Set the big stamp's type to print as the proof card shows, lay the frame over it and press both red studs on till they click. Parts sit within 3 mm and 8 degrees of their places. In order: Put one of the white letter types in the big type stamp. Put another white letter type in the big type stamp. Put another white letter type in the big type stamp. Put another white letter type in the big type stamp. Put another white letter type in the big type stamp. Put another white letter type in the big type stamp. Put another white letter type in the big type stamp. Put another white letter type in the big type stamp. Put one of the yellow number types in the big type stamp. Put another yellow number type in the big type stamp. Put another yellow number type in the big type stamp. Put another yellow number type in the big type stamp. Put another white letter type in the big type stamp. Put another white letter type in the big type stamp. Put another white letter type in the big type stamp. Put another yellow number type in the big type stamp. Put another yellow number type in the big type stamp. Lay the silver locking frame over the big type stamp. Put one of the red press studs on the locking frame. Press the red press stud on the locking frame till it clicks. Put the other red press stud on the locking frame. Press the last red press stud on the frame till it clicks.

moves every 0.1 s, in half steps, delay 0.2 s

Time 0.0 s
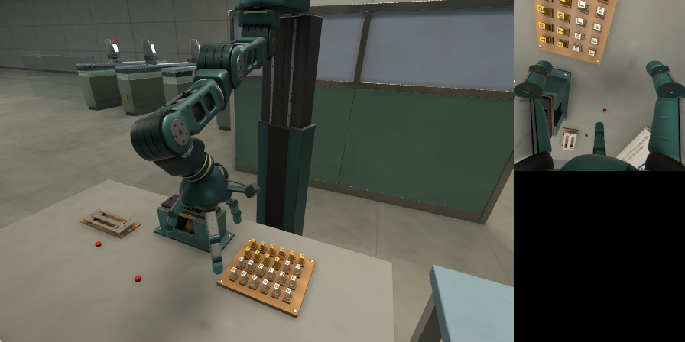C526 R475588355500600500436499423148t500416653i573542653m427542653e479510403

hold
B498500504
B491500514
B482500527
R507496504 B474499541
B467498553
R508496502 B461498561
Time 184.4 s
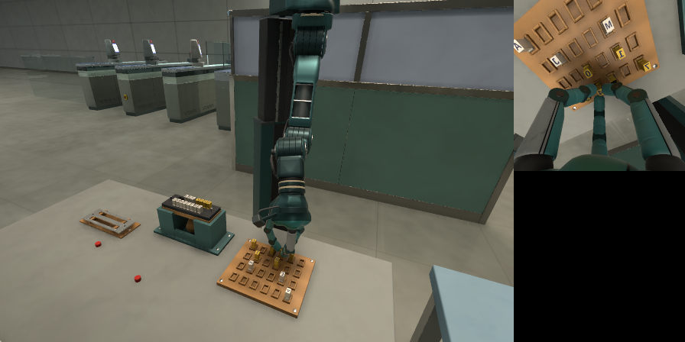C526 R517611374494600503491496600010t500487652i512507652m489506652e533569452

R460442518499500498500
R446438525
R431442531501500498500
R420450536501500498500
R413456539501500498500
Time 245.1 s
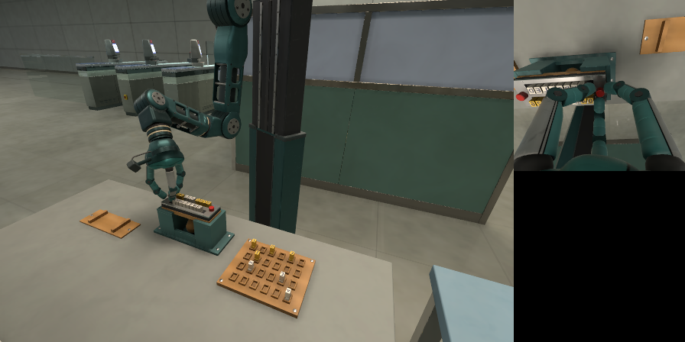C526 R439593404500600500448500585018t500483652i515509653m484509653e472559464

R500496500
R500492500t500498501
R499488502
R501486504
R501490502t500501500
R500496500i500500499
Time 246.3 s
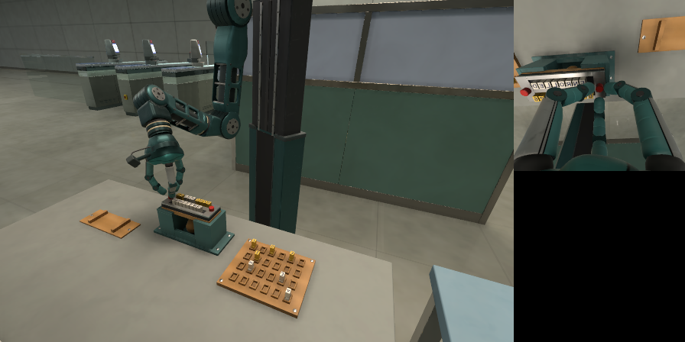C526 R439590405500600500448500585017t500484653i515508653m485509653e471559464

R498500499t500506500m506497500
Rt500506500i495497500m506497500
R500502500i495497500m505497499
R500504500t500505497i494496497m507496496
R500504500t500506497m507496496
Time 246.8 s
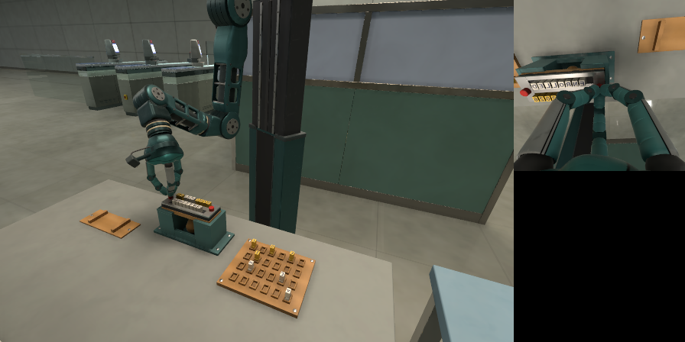C526 R439590405500600500448500585000t500493654i508505653m492504654e471559464

R500504500i495497497
R500506500t500507497i494496496m508496496
R500506500t500513493i486492491m516491490
R500508500t500520488i477487483m524486482
R500508500500500500500t500524485i472484478m529483477
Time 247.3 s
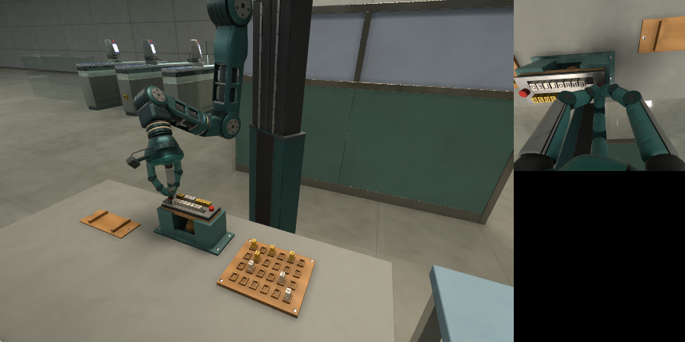C526 R439590405500600500448500585000t500493653i507504653m493504654e471559464

hold
hold
R500510500
R500512500m529483476
R500516500
R500518500
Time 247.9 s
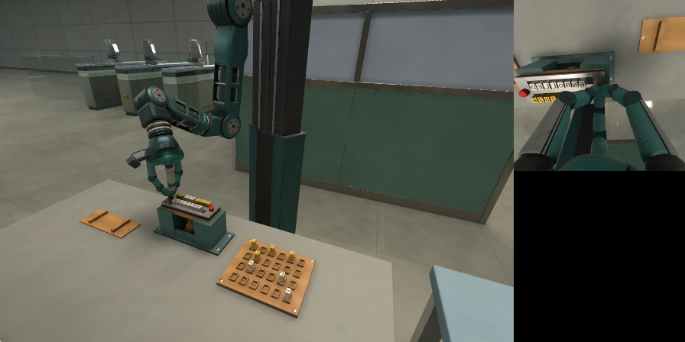C526 R439591405500600499448500585000t500494653i507504653m493504654e471559464

R500520500
R500522500
R500524500
hold
R499526498
hold
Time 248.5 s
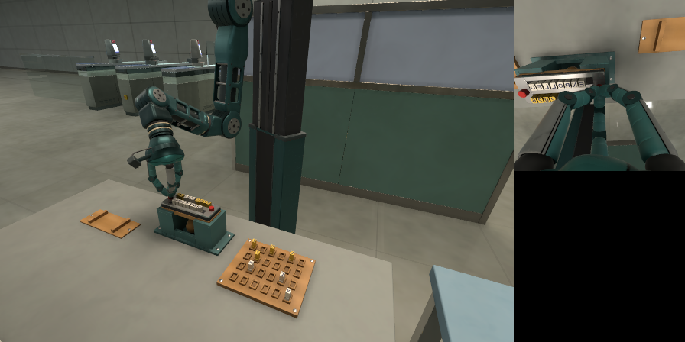C526 R439591405499600499448501585000t500494653i507504653m493504653e472559464

hold
R500518500
R500510500m529483477
R500504500t500516490i480488485m521488484
R500500500t500502496i494497494m506496494
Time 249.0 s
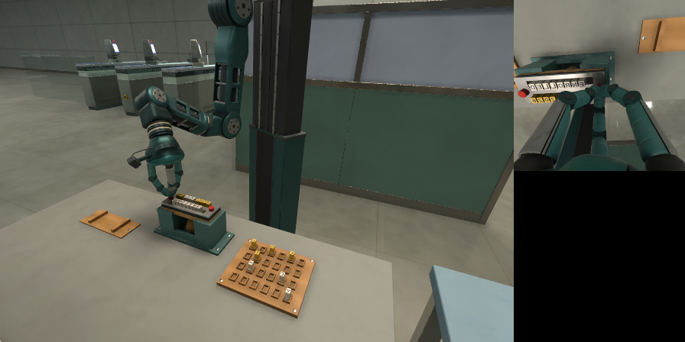C526 R439591405499600499448500585000t500494653i507504653m493504653e471559464

R500498500t500492499i505503499m495503499
R500494500t500498500i500500499m499500500
R500490500t500494501i505503501m495503501
R501492498
R501502498t500490500i508505501m492505500
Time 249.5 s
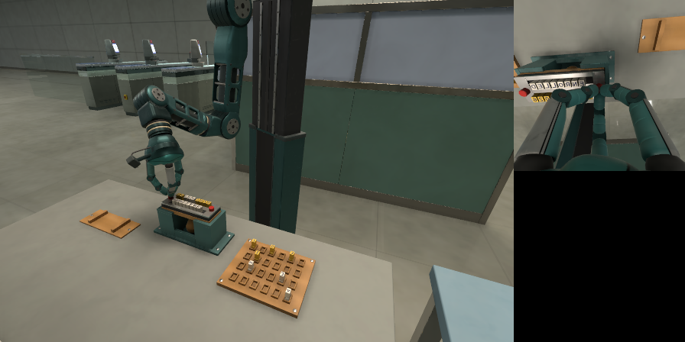C526 R439590405500600500448500585004t500489652i509505652m491505653e471559464

R499508502t500498500i502501500m498501500
R503490511t500495500i505503500m495503500
R508466517t500492500i508505500m492505500
R511454522t500486500i512507500m488507500
R511454522
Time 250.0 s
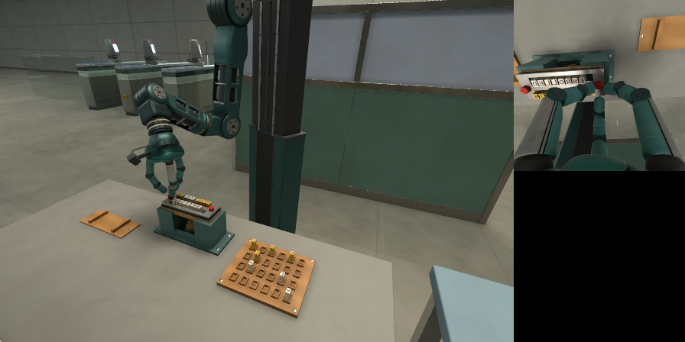C526 R440586407500600500448500585023t500480652i517510652m483510653e471559464

R509464521
R507476519
R505488512
hold
hold
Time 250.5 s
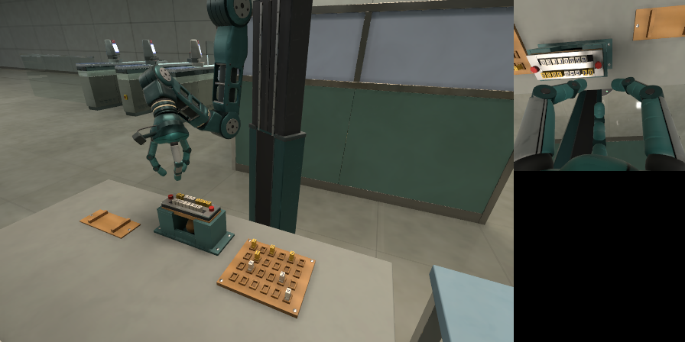C526 R442578412500600500448500585044t500469653i526515652m474515653e471559464

hold
hold
hold
hold
hold
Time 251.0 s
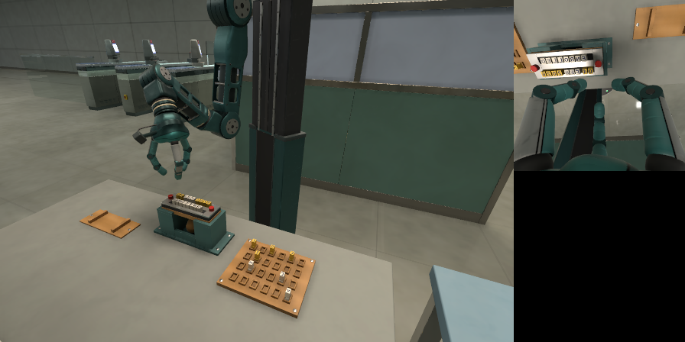C526 R442578412500600500448500585044t500469653i526515652m474515653e471559464

hold
hold
hold
hold
hold
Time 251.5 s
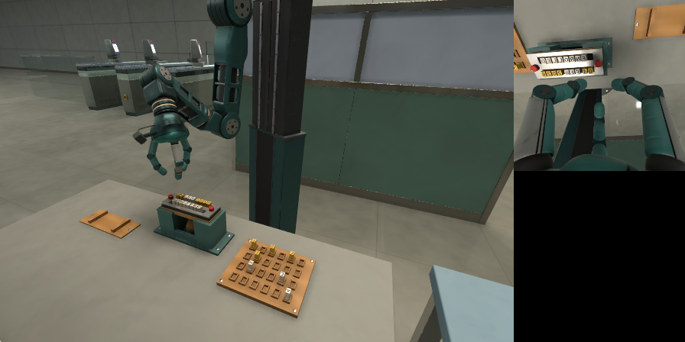C526 R442578412500600500448500585044t500469653i526515652m474515653e471559464

done
